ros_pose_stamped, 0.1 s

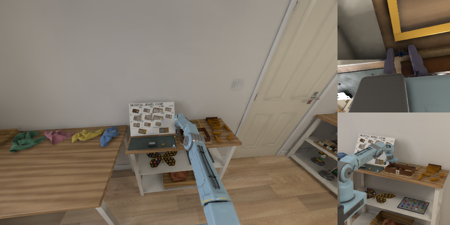R 857 11 825, 36 0 -93, 0 -100 0, 30. Base. Camera 30 176 1535, 85 -8 -52, -10 -100 0
pose: {position: {x: 0.8567, y: 0.0106, z: 0.8246}, orientation: {x: 0.983, y: 0.001, z: 0.182, w: 0.001}}
gripper: {position: 0.0297}
base: {forward: 0.0000, left: 0.0000, turn_left: 0.000}

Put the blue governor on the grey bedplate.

pose: {position: {x: 0.8565, y: 0.0086, z: 0.8256}, orientation: {x: 0.983, y: 0.001, z: 0.183, w: 0.001}}
